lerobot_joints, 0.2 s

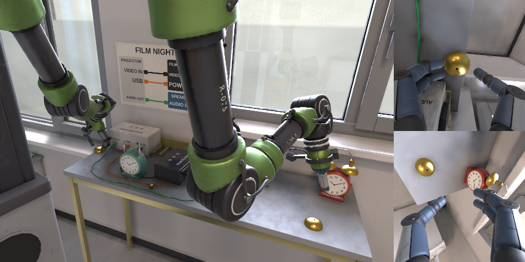R joints 13 8 100 -22 -106 -28, 575 -379 171, 59 -19 -79, 79 32 52, 52, tips 0 -35 146, 12 34 147, -12 34 147. L joints 34 25 53 -40 -66 -100, 501 583 26, 0 0 -100, -19 98 0, 52, tips 0 35 137, 12 -35 139, -12 -34 139. Torso joints 696. Base. Camera -186 -409 578, 78 49 -38, 54 -84 2
{"right_j1.pos": 12.8, "right_j2.pos": 8.2, "right_j3.pos": 100.1, "right_j4.pos": -21.6, "right_j5.pos": -105.9, "right_j6.pos": -27.7, "right_grip.pos": 41, "right_thumb_x.pos": 0.0, "right_thumb_y.pos": -34.8, "right_thumb_z.pos": 145.6, "right_index_x.pos": 11.5, "right_index_y.pos": 34.2, "right_index_z.pos": 147.1, "right_middle_x.pos": -11.5, "right_middle_y.pos": 34.2, "right_middle_z.pos": 147.1, "left_j1.pos": 34.1, "left_j2.pos": 25.2, "left_j3.pos": 53.4, "left_j4.pos": -40.1, "left_j5.pos": -66.3, "left_j6.pos": -100.2, "left_grip.pos": 41, "left_thumb_x.pos": 0.0, "left_thumb_y.pos": 34.6, "left_thumb_z.pos": 137.1, "left_index_x.pos": 11.5, "left_index_y.pos": -34.6, "left_index_z.pos": 138.9, "left_middle_x.pos": -11.5, "left_middle_y.pos": -34.4, "left_middle_z.pos": 139.1, "t1.pos": 696.3, "forward.pos": 0.0, "left.pos": 0.0, "turn_left.pos": 0.0}

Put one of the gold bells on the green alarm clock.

{"right_j1.pos": 12.8, "right_j2.pos": 8.2, "right_j3.pos": 100.1, "right_j4.pos": -21.6, "right_j5.pos": -105.9, "right_j6.pos": -27.7, "right_grip.pos": 41, "right_thumb_x.pos": 0.0, "right_thumb_y.pos": -35.3, "right_thumb_z.pos": 145.6, "right_index_x.pos": 11.5, "right_index_y.pos": 34.2, "right_index_z.pos": 147.1, "right_middle_x.pos": -11.5, "right_middle_y.pos": 34.2, "right_middle_z.pos": 147.1, "left_j1.pos": 33.7, "left_j2.pos": 25.3, "left_j3.pos": 52.4, "left_j4.pos": -40.4, "left_j5.pos": -65.9, "left_j6.pos": -99.3, "left_grip.pos": 37, "left_thumb_x.pos": 0.0, "left_thumb_y.pos": 32.8, "left_thumb_z.pos": 135.2, "left_index_x.pos": 11.5, "left_index_y.pos": -32.6, "left_index_z.pos": 138.3, "left_middle_x.pos": -11.5, "left_middle_y.pos": -33.8, "left_middle_z.pos": 137.6, "t1.pos": 696.3, "forward.pos": 0.2, "left.pos": 0.1, "turn_left.pos": 0.0}
